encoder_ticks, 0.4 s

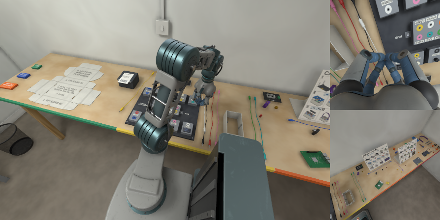R joints 85 31 19 103 0 58 -54, -89 -508 119, 0 0 -100, 48 -88 0, 7, tips 0 -13 156, 13 0 156, 0 13 156, -13 0 156. Torso joints 553. Base. Head -74 50. Camera -39 89 720, 17 -61 -77, -96 -27 0
3014,2399,2261,3223,2044,2709,1430,7,0,-13,156,13,0,156,0,13,156,-13,0,156,553,0,0,2048,1201,2621

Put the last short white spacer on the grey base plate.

3150,2387,2184,3329,2054,2684,1013,0,0,-10,155,7,0,153,0,7,153,-7,0,153,553,0,0,2048,1202,2621
